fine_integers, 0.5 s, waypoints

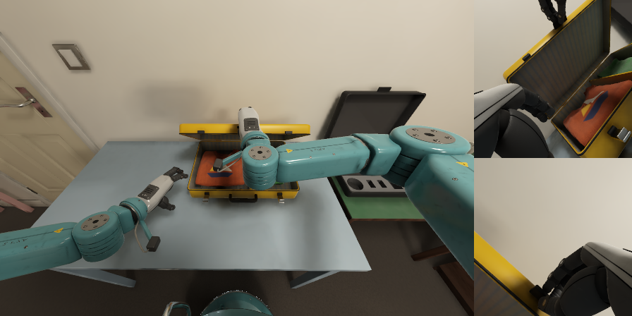R 561 -18 294, 73 3 -69, 69 2 73, 3, tips 16 39 123, 21 58 123, 5 55 126. L 428 194 139, 48 -15 -87, -82 27 -50, 90, tips 15 6 124, 21 -99 125, 4 -99 126. Base. Head 1 46. Camera 151 0 579, 70 1 -72, 1 -100 0
56112,-1835,29412,17171,17767,7648,273,1557,3911,12348,2111,5829,12301,467,5538,12557,42830,19395,13868,-16230,22416,-5922,9008,1497,590,12432,2131,-9912,12549,360,-9923,12561,0,0,0,90,8007

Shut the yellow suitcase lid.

52072,-1788,25137,16208,16668,8696,0,1647,4800,12042,2112,5809,12294,434,4844,12260,42048,18214,12506,-16140,21611,-6727,8984,1505,581,12436,2122,-9823,12541,366,-9943,12560,25,7,4,90,8027
